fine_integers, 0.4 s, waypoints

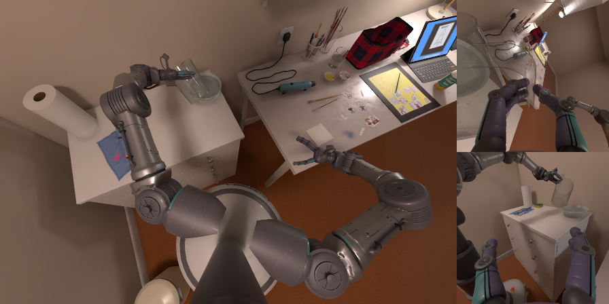R 340 -126 983, -10 99 -7, 99 10 -2, 83, tips 0 -50 96, 8 49 97, -8 49 97. L 460 330 1060, 64 -72 -29, -30 -57 77, 4, tips 0 5 95, 8 -10 96, -8 -9 95. Camera 33 20 1573, 34 13 -93, 36 -93 0
33963,-12569,98264,-11954,-12920,-10868,8320,0,-4983,9610,760,4898,9687,-760,4898,9687,45971,32983,106009,19724,815,9266,358,0,545,9550,760,-964,9596,-760,-922,9523

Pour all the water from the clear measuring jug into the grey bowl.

33958,-12570,98268,-11954,-12922,-10871,8320,0,-4982,9610,760,4898,9687,-760,4898,9687,41832,32561,104440,20291,-2807,9056,0,0,-1790,7798,760,1380,8183,-760,817,8565
